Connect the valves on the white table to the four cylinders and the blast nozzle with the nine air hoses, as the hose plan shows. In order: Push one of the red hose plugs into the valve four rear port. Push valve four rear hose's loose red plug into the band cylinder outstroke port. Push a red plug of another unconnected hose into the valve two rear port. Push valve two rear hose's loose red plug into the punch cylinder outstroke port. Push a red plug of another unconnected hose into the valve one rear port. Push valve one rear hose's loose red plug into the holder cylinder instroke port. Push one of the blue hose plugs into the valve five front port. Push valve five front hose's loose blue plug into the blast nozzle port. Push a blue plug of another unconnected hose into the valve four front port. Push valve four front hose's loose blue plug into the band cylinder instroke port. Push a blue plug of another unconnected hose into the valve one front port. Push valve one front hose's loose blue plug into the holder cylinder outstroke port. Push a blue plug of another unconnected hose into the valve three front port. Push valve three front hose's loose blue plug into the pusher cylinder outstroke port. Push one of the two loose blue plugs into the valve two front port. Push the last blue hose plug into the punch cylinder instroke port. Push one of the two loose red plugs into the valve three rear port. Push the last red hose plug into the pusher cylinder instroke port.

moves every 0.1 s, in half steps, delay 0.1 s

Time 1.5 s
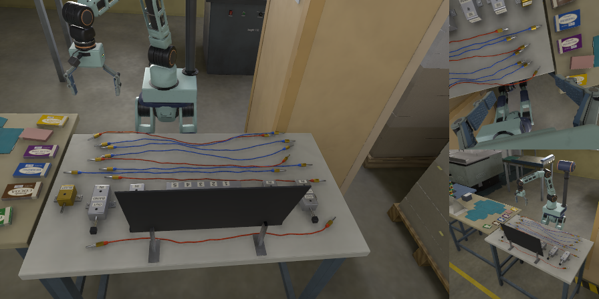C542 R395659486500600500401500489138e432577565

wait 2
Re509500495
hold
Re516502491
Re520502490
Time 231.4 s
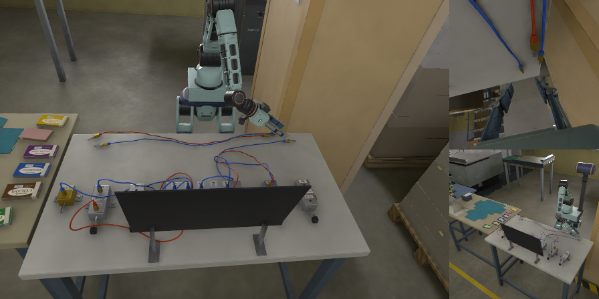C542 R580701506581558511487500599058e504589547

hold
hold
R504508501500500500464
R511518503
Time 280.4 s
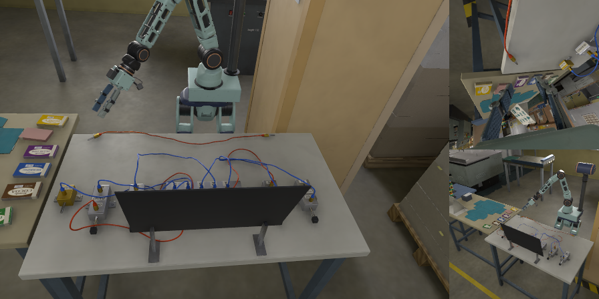C542 R388688500448566445564487424058e470579581

R492554509502484520500e473522449
R495544505502488516500e478522452
R499530502501492512500e486516465
hold
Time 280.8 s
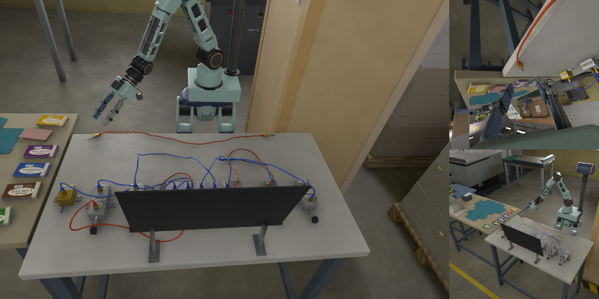C542 R388699502447558439575499434058e464584571

hold
hold
R499500498
hold
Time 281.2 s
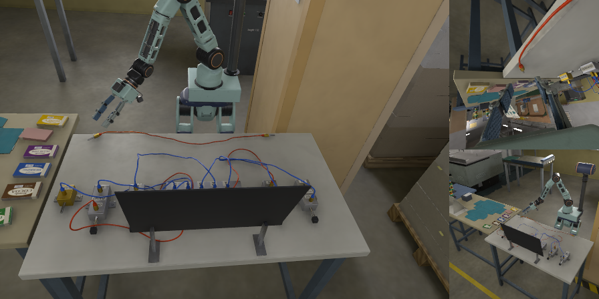C542 R388701502446557438576501435058e463585569

hold
hold
R499502498
hold
hold
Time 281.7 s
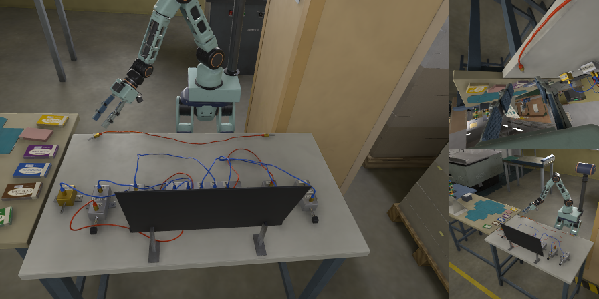C542 R388701501446557438576501435058e463585569

hold
R498508499500500500464
R495520495e492512477
R493528490e490518463
R493532490e490520459
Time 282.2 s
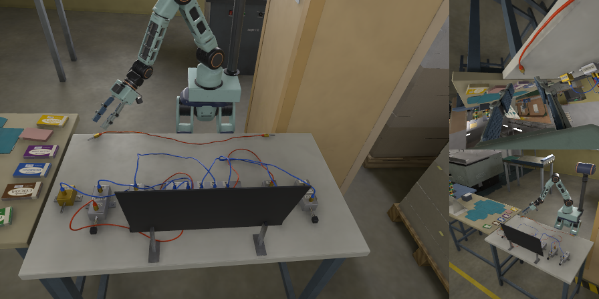C542 R387703501446557438576501435051e462586567

R494532493e492522459
R497532497e495522460
R499528498e496520466
R500522500e498516471
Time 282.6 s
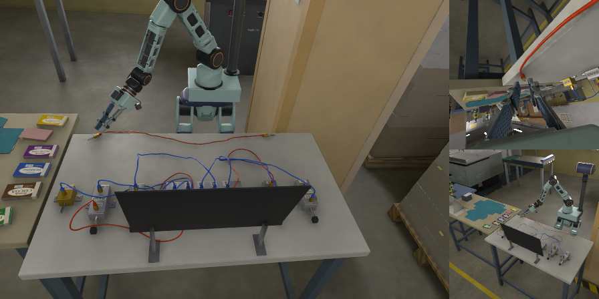C542 R386710499446557438576501435022e460591558

R498518501e500514477
R500516500e501512481
Re501506489
hold
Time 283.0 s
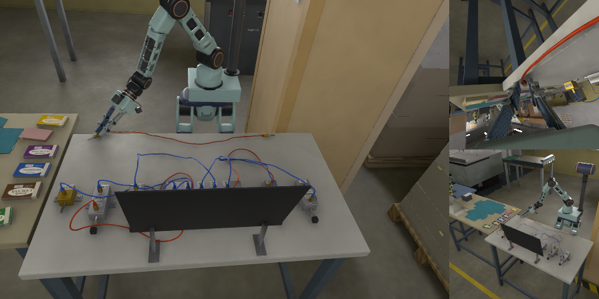C542 R386714499446557438576501435021e460594553

hold
R500506500502500499478
hold
hold
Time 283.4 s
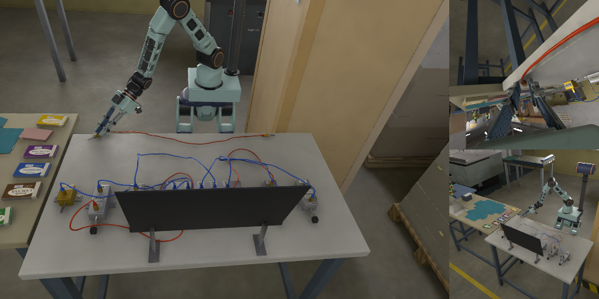C542 R386714499446557438576501435021e460594552

hold
hold
hold
R499502502
